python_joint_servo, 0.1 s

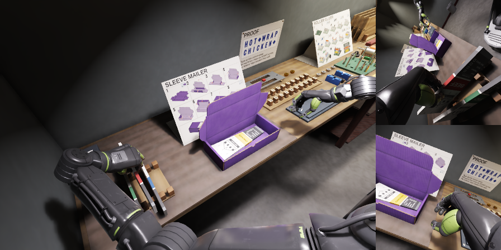R joints 27 78 -49 129 32 -40 76, 430 -249 943, 16 34 -93, 99 -5 16, 22, tips 15 28 124, 21 65 125, 4 65 126, -13 66 121, -27 68 109. L joints 48 46 -13 52 85 -95 -110, 549 434 954, 38 -6 -92, 2 100 -6, 5, tips 15 -37 124, 22 -57 126, 4 -57 125, -13 -55 121, -28 -54 109. Torso joints 467. Base. Camera 116 441 1495, 64 -34 -69, -52 -85 -7
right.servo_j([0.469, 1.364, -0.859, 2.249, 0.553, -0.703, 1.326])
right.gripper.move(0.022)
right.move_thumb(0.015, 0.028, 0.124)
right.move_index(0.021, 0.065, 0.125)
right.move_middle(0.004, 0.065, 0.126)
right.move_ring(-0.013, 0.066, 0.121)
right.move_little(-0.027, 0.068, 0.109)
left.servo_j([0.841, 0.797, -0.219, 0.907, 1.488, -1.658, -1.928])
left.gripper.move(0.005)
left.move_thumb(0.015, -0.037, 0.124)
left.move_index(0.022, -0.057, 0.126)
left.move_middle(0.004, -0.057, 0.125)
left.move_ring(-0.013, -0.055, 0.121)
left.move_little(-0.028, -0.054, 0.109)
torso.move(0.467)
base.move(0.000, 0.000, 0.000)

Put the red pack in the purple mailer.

right.servo_j([0.469, 1.363, -0.859, 2.248, 0.553, -0.702, 1.326])
right.move_middle(0.004, 0.065, 0.125)
right.move_little(-0.028, 0.068, 0.109)
left.servo_j([0.800, 0.829, -0.168, 1.094, 1.513, -1.653, -1.741])
left.gripper.move(0.000)
left.move_thumb(0.017, -0.054, 0.118)
left.move_index(0.021, -0.047, 0.122)
left.move_middle(0.004, -0.053, 0.123)
left.move_ring(-0.012, -0.054, 0.121)
